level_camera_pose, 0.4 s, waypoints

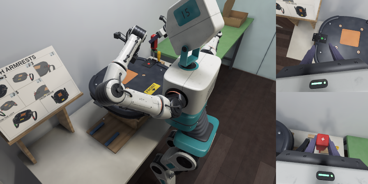R 92 688 1392, -56 71 42, 60 -1 80, 42. L -121 584 804, -43 89 14, 31 0 95, 61. Base. Camera 1057, -2 66 75, 100 3 0
R523672598444571542560499580042 L470646451457589514531500595061 B500500500

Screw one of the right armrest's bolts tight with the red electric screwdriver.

R519644576445571544561499579032
